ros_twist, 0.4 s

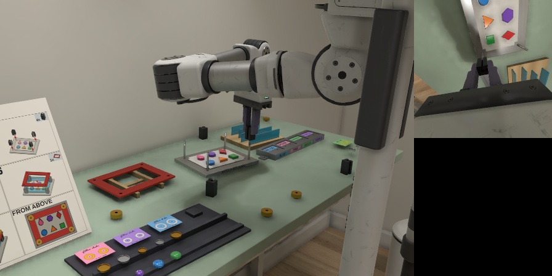R 648 -291 107, 1 -1 -100, 99 -17 1, 21. Base. Camera -99 740 499, 63 -71 -32, -74 -67 3

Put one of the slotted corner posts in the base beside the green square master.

twist: {linear: {x: 0.000, y: 0.000, z: -0.008}, angular: {x: 0.00, y: 0.00, z: 0.00}}
gripper: {position: 0.012}
cmd_vel: {linear: {x: 0.000, y: 0.000}, angular: {z: 0.000}}
